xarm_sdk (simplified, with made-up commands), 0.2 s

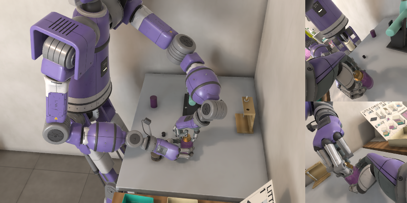R 389 -26 44, 44 77 -47, 87 -50 0, 45, tips 15 17 124, 24 77 126, 5 77 126, -10 43 56. L 394 -24 96, 1 0 -100, 100 -8 1, 34, tips 14 -23 124, 24 -72 126, 6 -73 126, -10 -42 61. Base. Camera 676 -915 1075, -33 69 -65, 92 39 -5
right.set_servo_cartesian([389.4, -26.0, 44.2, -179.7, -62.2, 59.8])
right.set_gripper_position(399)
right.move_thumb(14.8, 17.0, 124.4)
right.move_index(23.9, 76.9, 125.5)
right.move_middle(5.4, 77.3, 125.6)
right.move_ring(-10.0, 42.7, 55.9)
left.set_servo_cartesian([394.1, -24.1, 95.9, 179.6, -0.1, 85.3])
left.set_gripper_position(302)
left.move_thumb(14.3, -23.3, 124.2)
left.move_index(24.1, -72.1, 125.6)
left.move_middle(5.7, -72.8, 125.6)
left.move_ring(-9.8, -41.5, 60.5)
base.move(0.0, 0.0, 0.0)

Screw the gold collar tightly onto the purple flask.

right.set_servo_cartesian([389.4, -25.8, 44.2, -179.8, -62.2, 59.9])
right.set_gripper_position(270)
right.move_thumb(17.3, 46.2, 117.4)
right.move_index(22.5, 60.0, 122.5)
right.move_middle(5.0, 62.4, 121.7)
right.move_ring(-10.0, 42.7, 55.8)
left.set_servo_cartesian([394.6, -22.8, 96.1, 179.5, -0.1, 113.8])
left.set_gripper_position(300)
left.move_thumb(14.2, -23.0, 124.2)
left.move_index(24.1, -71.1, 125.6)
left.move_middle(6.5, -70.9, 125.6)
left.move_ring(-9.8, -40.6, 65.5)
base.move(-0.2, 0.1, 0.0)
